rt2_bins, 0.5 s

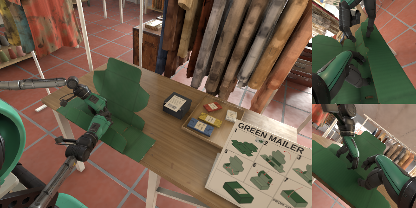R 428 -86 72, 66 15 -73, 71 18 68, 37, tips 16 23 124, 24 74 125, 7 74 126, -10 40 66, -21 39 59. L 489 0 18, 19 0 -98, -12 99 -2, 54, tips 13 -13 124, 23 -84 125, 6 -80 125, -10 -40 60, -21 -40 54. Base. Camera 26 -529 714, 68 32 -66, 49 -87 7

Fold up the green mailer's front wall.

0 132 128 125 127 133 127 160 126 123 128 128 128 128 128 128 128 128 128 128 128 128 128 128 128 128 128 128 128 110 128 129 127 128 128 127 128 127 128 128 128 131 128 129 131 128 128 128
